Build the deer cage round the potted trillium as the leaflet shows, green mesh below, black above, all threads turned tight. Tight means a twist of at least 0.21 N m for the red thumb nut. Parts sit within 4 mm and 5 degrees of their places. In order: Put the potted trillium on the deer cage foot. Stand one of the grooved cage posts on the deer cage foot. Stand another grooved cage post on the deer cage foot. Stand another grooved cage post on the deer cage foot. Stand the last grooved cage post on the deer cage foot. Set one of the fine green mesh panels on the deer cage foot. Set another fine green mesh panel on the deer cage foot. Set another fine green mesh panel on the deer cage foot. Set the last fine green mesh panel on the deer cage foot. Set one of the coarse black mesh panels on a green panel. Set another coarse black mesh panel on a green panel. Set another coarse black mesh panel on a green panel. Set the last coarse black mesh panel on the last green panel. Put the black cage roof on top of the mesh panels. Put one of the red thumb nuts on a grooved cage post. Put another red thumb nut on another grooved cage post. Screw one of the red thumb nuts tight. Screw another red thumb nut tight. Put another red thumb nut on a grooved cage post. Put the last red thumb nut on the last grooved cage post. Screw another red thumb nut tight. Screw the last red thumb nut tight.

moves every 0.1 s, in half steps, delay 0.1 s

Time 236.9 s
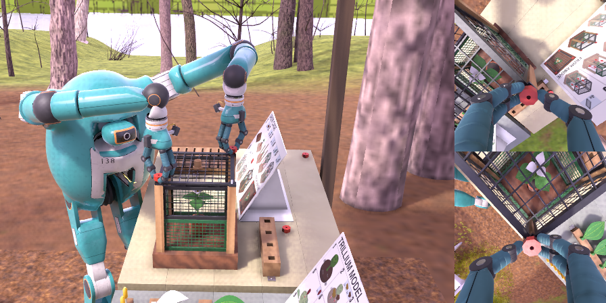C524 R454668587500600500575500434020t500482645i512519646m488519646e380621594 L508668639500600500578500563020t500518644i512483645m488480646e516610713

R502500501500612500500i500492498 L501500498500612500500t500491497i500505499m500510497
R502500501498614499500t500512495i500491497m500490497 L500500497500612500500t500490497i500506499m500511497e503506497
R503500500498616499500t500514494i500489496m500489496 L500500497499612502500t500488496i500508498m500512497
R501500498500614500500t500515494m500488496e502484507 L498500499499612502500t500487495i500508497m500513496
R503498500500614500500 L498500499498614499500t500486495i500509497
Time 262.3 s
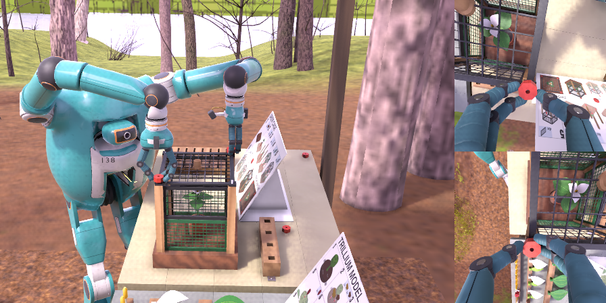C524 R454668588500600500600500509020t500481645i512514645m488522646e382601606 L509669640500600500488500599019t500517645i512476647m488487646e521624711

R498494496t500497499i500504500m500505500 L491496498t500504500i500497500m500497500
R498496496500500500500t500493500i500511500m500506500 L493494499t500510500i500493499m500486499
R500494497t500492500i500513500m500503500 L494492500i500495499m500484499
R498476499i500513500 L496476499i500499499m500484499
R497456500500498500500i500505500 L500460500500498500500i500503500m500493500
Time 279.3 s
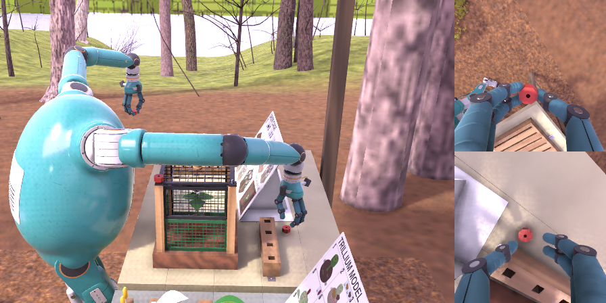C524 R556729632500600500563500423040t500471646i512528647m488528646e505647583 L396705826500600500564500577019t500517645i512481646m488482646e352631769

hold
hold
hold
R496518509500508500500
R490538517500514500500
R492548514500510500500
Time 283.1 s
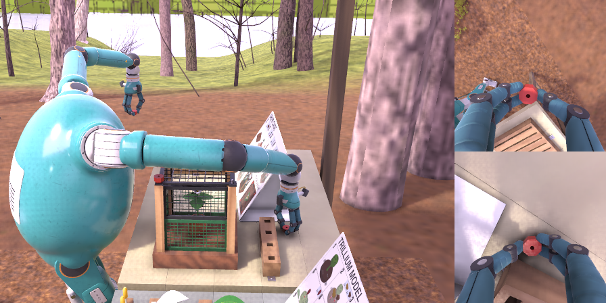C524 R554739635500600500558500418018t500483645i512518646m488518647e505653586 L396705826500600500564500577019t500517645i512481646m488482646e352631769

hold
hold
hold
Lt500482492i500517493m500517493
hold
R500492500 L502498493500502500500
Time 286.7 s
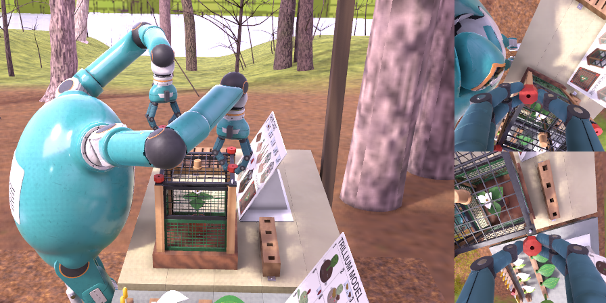C524 R506659584500600500597500475018t500483645i512518646m488518647e467621524 L453655646500600501591500541019t500517645i512481646m488482646e428597719

L517514450
L508518480
L503514495
L500508500
L501506502
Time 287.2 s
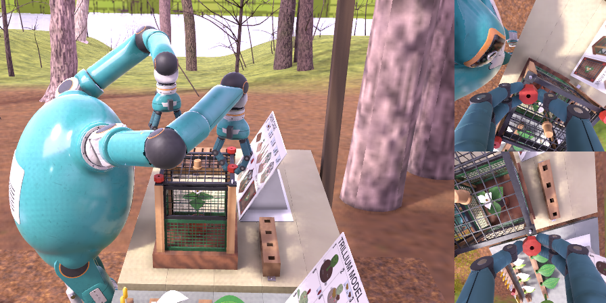C524 R506659584500600500597500475018t500483645i512518646m488518646e467621524 L456659636500600500591500541019t500517645i512481646m488482646e433598707

hold
hold
hold
hold
R500514506t500523489i500481492m500480491 L496514508t500478490i500518493m500519492
R500528513t500526488i500479491m500478490 L494526515t500475488i500520492m500522491
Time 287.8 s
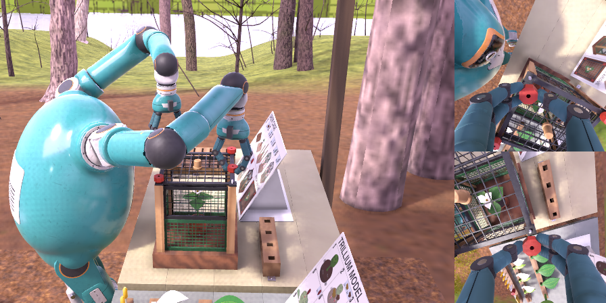C524 R506659584500600500597500475018t500483645i512518646m488518646e467621524 L456659637500600500591500541019t500517645i512481646m488482646e434598707

R500530513t500526487i500478491m500477490 L495528516i500521492
R501524508 L496524512t500475488
R501518502 L499520503
R499514498502494499500 L501514497500494500500
R499508496502462499500 L501508497501462502500
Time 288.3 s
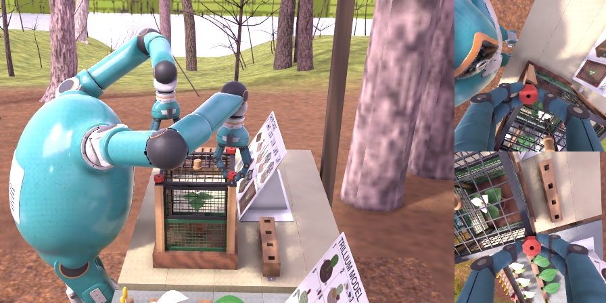C524 R506666586500600500597500476018t500483645i512517646m488518646e468621524 L455666640500600500591500541018t500517645i512481646m488483646e434601711

R499504496500426500500 L500504500501426502500
R499504498500410500500 L499502503502410499500
R502504499500410500500 L499502503502410499500
R502504499500410500500 L499502503500410500500
R502502499500414500500 L501502502500414500500
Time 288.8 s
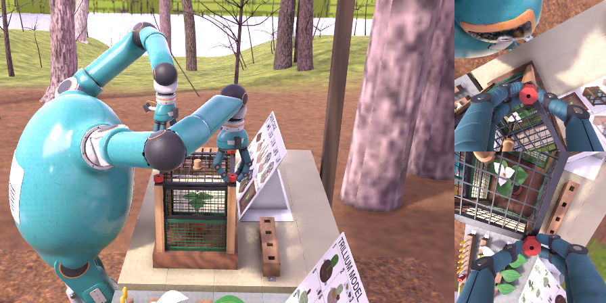C524 R506668586500600500589500545018t500483645i512517646m488518646e467622523 L455667640500600500542500591018t500517645i512481646m488483646e431595708

R500500500500446500500 L500502500500446500500
R500500500
hold
L500500500500500500500
hold
R500500500500508500500t500525489i500480492m500479491 L500500500500508500500t500476489i500519492m500520491
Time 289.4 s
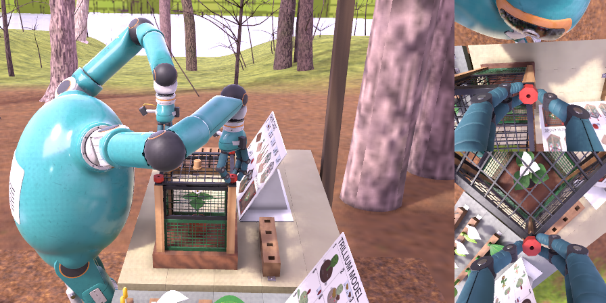C524 R506668586500600500570500571018t500483645i512517646m488518646e467622523 L455668640500600500510500599018t500517645i512481646m488483646e428591706

R501504502500548500500t500522490i500482493m500481492 L500502500500548500500t500479491i500517494m500518493
R499506503500592500500t500520492i500483494m500483493 L502506499500592500500t500481492i500515494m500517493
R499504503500610500500t500519492i500485494m500484493 L502506499498610501500t500482493i500514495m500516494
R499504503500614500500t500518493i500486495m500485494 L499504498498612501500t500483493i500513495m500515494
R501504502500618500500t500517493 L499504498500614500500t500484494m500514495
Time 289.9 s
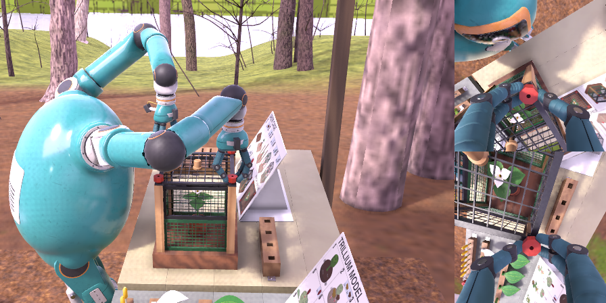C524 R506668586500600500598500522018t500482645i512517646m488518646e467622523 L455668640500600500562500578018t500517645i512481646m488483646e432597709

R501504502500616500500i500487495m500486495 L499504498500614500500i500512496
R501504502500616500500t500516494 L499504498500614500500t500485494m500513495
R501504502500616500500i500487496 L497504499498614501500
R501504502500618500500m500487495 L497504499498616501500i500511496
R501504502500616500500 L497504499499614498500
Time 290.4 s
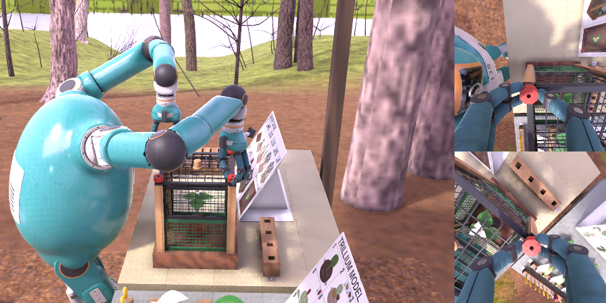C524 R506668587500600500563500422018t500482645i512517646m488518646e467622524 L455668639500600500598500482019t500518645i512481646m488483646e439608712

R502504499500614500500 L497504499499614498500e513530502
R502504499500616500500 L497504499500614500500
R502504499500616500500 L498504501500614500500
R502504499500616500500 L496504501498616501500
R502504499500616500500 L496504501497614499500
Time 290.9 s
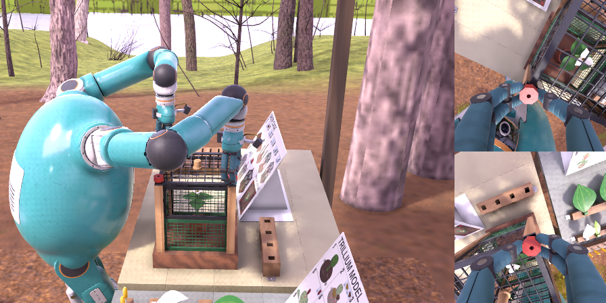C524 R507668587500600500460500409019t500482645i512518646m488518646e468622524 L455668639500600500530500405019t500518645i512481645m488483646e443618712

R502504499500616500500 L498504501499614498500
R502504499500616500500 L498504501500614500500
R501504497500616500500 L499504503500614500500e502504499
R499504498500616500500 L499502503500614500500e499496503
R499504498500616500500 L499504503499614498500e501506502
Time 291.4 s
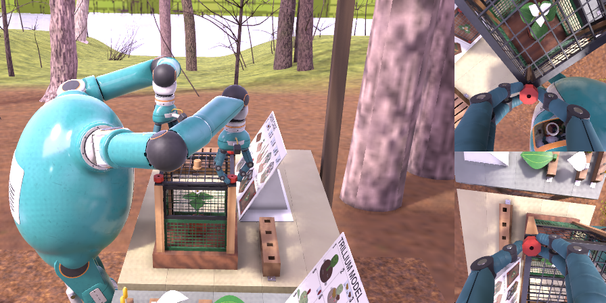C524 R507668586500600500400500495019t500482645i512518646m488518646e468622524 L454668639500600500430500429019t500518645i512481645m488483646e445624712

R499504498500616500500 L501504502498614501500e499500503
R499504498500618500500 L501502502498614501500
R499504498500616500500 L501504502499614498500e499498503
R500504500500616500500 L501504502499614498500
R499504498500616500500 L501502502500612500500e506516498
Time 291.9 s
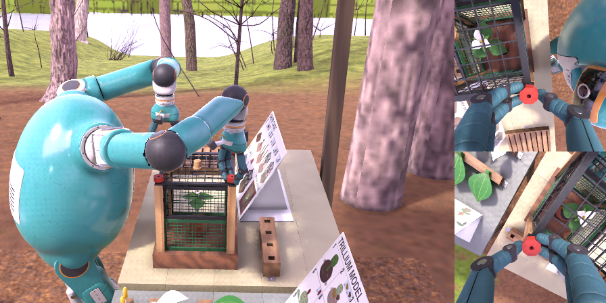C524 R507668586500600500451500587019t500482645i512517646m488518646e467622523 L454668640500600500404500529019t500518645i512481645m488483646e445624712

R500504500500608500500 L501502502500606500500
R500504500500568500500 L500504500500566500500
L500502500500522500500
hold
hold
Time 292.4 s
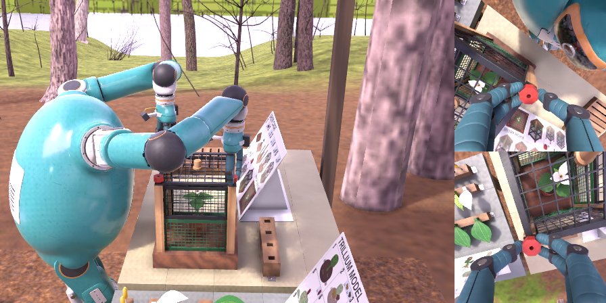C524 R506668586500600501522499598019t500482645i512517646m488518646e467622523 L455668640500600500448500585019t500518645i512481645m488483646e446628712

R500502500498502501500t500512496i500491497m500491497 L500500500500502500500t500489496i500508498m500509497e498492501
R500498500498504501500t500504499i500497499m500497499 L498498501t500496499i500503499m500503499e494484502
R500498500500500500500t500499500i500501500m500501500 L497496499t500501500i500499500m500499500e494480502
R499500498502496499500t500498500i500502500m500502500 L499498498500496500500t500502500i500498500m500498500e494480502
R499500498500492500500t500497500i500503500m500503500 L500498500501492502500t500503500i500497500m500497500e496488501
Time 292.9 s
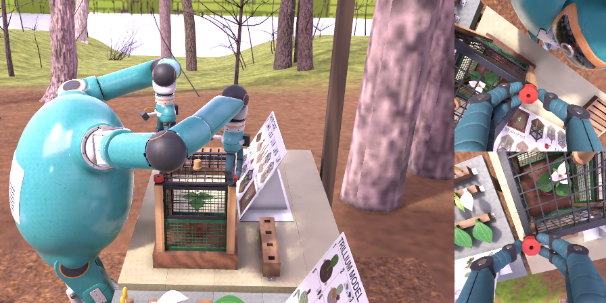C524 R506668586500600500523500597021t500481646i512518646m488519646e467622523 L455668640501600500449500586021t500519646i512480646m488481646e446625712

R500498500500480500500t500496500i500504500m500504500 L500498500500480500500t500504500i500496500m500496500e496490501
R502500499500442500500t500492500i500508500m500508500 L500500500500442500500t500508500i500492500m500493500
R503502501500404500500i500506500m500508500 L497502499501404502500i500495500
R503500501500386500500m500504500 L497500499501386502500i500498500m500496500
R503500501500382500500 L499500498500382500500e485462501
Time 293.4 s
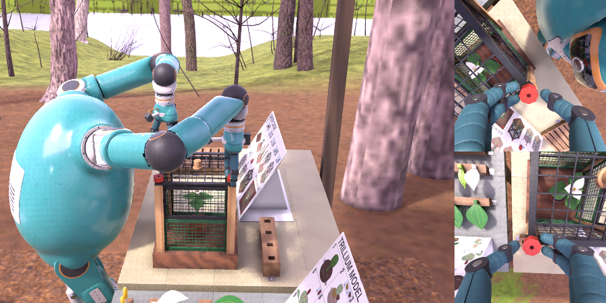C524 R506668586500600500480500598036t500473646i512526647m488527646e467622523 L454668640500600500417500556036t500526646i512473646m488475646e444621712

R501500502500382500500m500499500 L501500497502384499500
R501500502500382500500 L501500497503384501500i500500501
R501500502500386500500 L501500497501386502500
R501502502500388500500 L502500499500386500500
R501502502498386501500 L502500499500386500500
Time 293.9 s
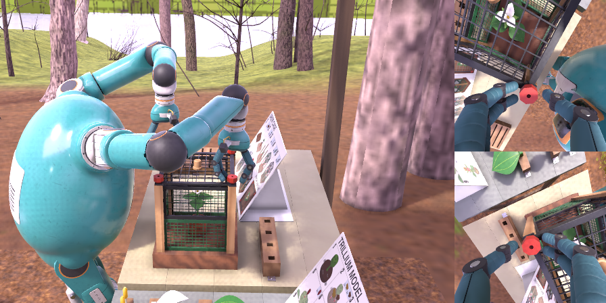C524 R507668586500600500403500525039t500471646i512527647m488528646e468623524 L454668639500600500413500451038t500528646i512473647m488473646e440611712

R499500503500384500500 L502502499500384500500
R499500503501382502500 L502502499503382501500
R498500501500382500500 L502500499503382501500
R498500501500384500500 L503500501500382500500
R498500501500384500500 L503500501500384500500
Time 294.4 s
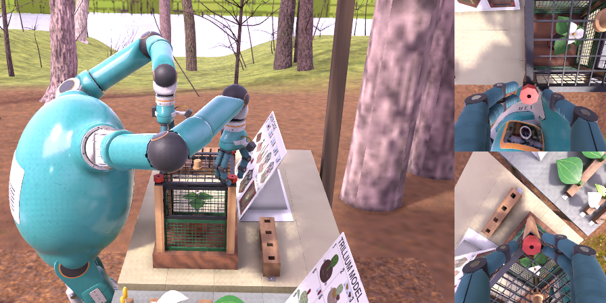C524 R507668587500600500435500424039t500471646i512527647m488527646e468623524 L455668639500600500506500400038t500528646i512473647m488473646e436602710

R499500503500382500500 L503500501503382501500
R498500501500382500500 L503500501503382501500e470454478
R497500499501382502500 L501500502500382500500
R497500499501382502500 L501500502500382500500
R499502498500382500500 L501502504502384499500
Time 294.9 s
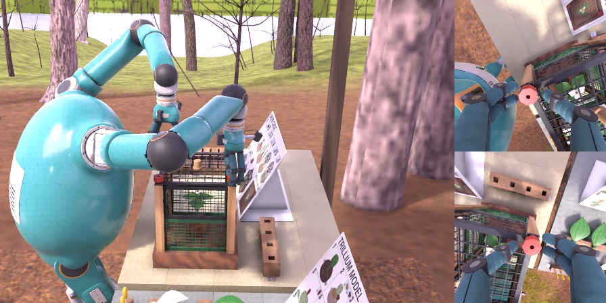C524 R506668587500600500539500408039t500471646i512527647m488527646e468623524 L455668639500600500593500462038t500528646i512473647m488473646e428591706

R499500498500380500500 L501500504502382499500
R499500498500382500500 L499500503501382502500
R499500498500382500500t500504499i500497500m500497500 L499500503501382502500t500496500i500504500m500503501e462462466
R499500498500382500500t500512499i500488500m500489500 L501500502502382499500t500488500i500512500m500511501
R499500498501388502500t500512500m500488500 L499498503502388499500m500512500
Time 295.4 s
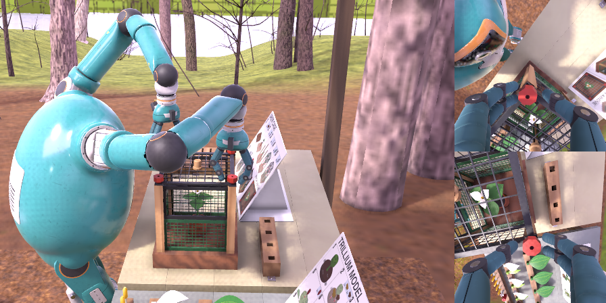C524 R506668586500600500600500497038t500472646i512527647m488527646e467623523 L455668640500600500574500567037t500528646i512473647m488473646e419581698

R501500497501420502500t500502500i500498500m500499500 L498500501500422500500t500495499i500505499m500504499
R502500499500460500500t500505498i500496498m500497499 L501500502500462500500t500494497i500505497m500505497e494496496
R500500500500490500500t500511495i500492496m500494497 Lt500488494i500508496m500509496
R500500500500508500500t500515494i500489496m500489496 L503500501500508500500t500487494i500509496m500511496e516512516
R501500502500548500500 L502498499500550500500t500486495i500512496m500514496e539532542
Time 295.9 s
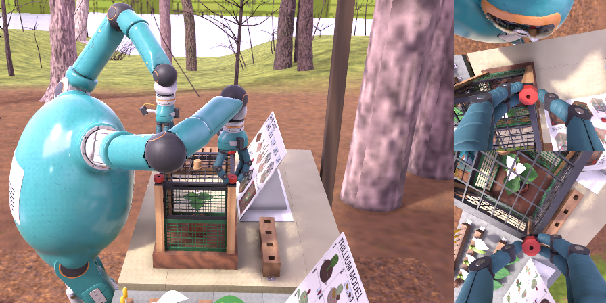C524 R506668586500600500584500554021t500481645i512519646m488519646e467623523 L455668640500600500522500597021t500518645i512481646m488479647e414577692

R501500502500588500500t500514495i500489497m500489497 L502498499498594501500t500487495
R501498504500606500500 L502498499498612501500m500513496
R499498503499610498500 L501498497499616498500
R501500502499610498500 L499498498499616498500
R501500502500612500500 L499498498498616501500
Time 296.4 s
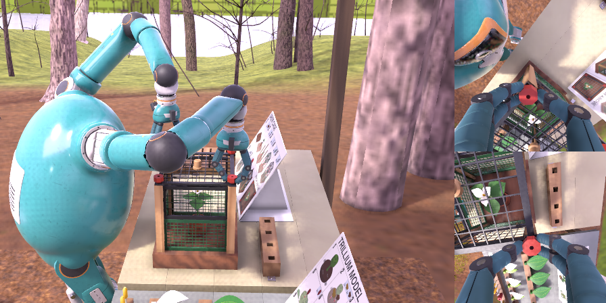C524 R506668586500600500598500480019t500482645i512518646m488519646e467623523 L455668640500600500586500551020t500517644i512482646m488480647e425587703

R501500502500612500500 L499498498498616501500
R501500502500610500500 L499498496500616500500e525536519
R501500502500612500500 L497498497499618498500
R503500501500610500500 L497498497498616501500
R503500501500610500500 L497498499498616501500
